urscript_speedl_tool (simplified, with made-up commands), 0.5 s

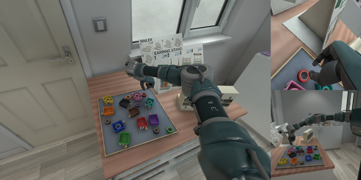R 72 537 603, 0 100 0, 87 0 50, 4, tips 15 33 124, 16 61 126, 7 43 74, -10 40 66, -21 39 59. Base. Head -23 42. Camera 1427, 0 68 74, 100 0 0

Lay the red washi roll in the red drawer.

speedl(in_tool([0.000, 0.001, 0.072, 0.00, 0.00, 0.00]), a=5)
rq_move(255)
set_thumb([0.000, 0.006, 0.000])
set_index([0.001, -0.010, 0.000])
set_middle([0.000, 0.000, 0.000])
set_ring([0.000, 0.000, 0.000])
set_little([0.000, 0.000, 0.000])
set_base([0.000, 0.000, 0.000])
set_head([0.00, 0.00])
